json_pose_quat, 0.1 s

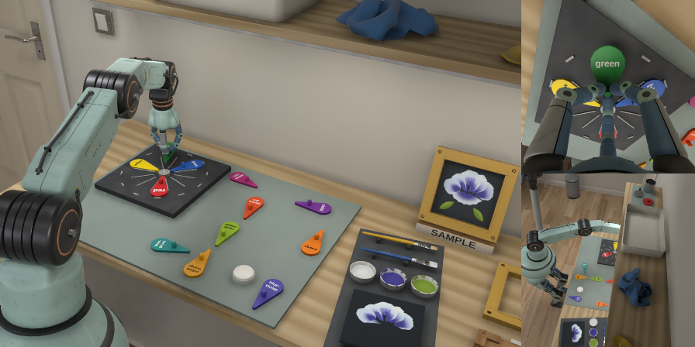R 640 269 77, 4 4 -100, 0 -100 -4, 8, tips 0 -13 145, 10 6 145, -10 5 145. Base. Camera -472 -698 912, 73 42 -54, 50 -86 1
{"arm": {"position": [0.640, 0.269, 0.077], "rotation": [0.019, -1.000, 0.000, -0.021], "gripper": 0.008, "thumb": [0.000, -0.013, 0.145], "index": [0.010, 0.006, 0.145], "middle": [-0.010, 0.005, 0.145]}, "base": [0.000, 0.000, 0.000]}

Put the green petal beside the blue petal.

{"arm": {"position": [0.638, 0.269, 0.065], "rotation": [0.018, -0.999, 0.000, -0.029], "gripper": 0.000, "thumb": [0.000, -0.007, 0.142], "index": [0.003, 0.001, 0.140], "middle": [-0.004, 0.001, 0.141]}}
